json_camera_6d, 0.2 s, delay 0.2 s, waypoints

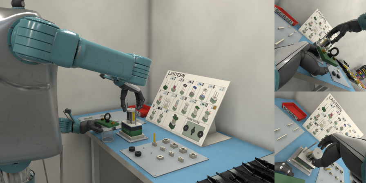R -27 73 1196, -1 98 21, 85 -11 52, 51, tips 15 14 124, 24 80 125, 7 80 125. L -134 163 1174, 69 17 -70, -72 14 -68, 47, tips 15 -16 124, 23 -78 125, 7 -78 125. Base. Camera 455, 1 -98 -21
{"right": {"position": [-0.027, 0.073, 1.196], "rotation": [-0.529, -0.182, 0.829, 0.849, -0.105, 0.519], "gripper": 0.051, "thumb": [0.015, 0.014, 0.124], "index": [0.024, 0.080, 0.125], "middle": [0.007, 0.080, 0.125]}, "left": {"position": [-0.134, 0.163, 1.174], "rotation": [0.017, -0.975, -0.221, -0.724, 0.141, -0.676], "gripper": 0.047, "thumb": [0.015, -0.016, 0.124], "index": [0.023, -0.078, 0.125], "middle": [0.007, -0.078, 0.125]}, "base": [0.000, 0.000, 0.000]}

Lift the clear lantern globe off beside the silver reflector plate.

{"right": {"position": [-0.027, 0.075, 1.196], "rotation": [-0.530, -0.183, 0.828, 0.848, -0.106, 0.519], "gripper": 0.051, "thumb": [0.015, 0.013, 0.124], "index": [0.024, 0.079, 0.125], "middle": [0.007, 0.080, 0.125]}, "left": {"position": [-0.134, 0.163, 1.174], "rotation": [0.017, -0.975, -0.221, -0.724, 0.140, -0.675], "gripper": 0.033, "thumb": [0.017, -0.031, 0.122], "index": [0.023, -0.071, 0.125], "middle": [0.006, -0.070, 0.123]}, "base": [0.000, -0.001, -0.001]}
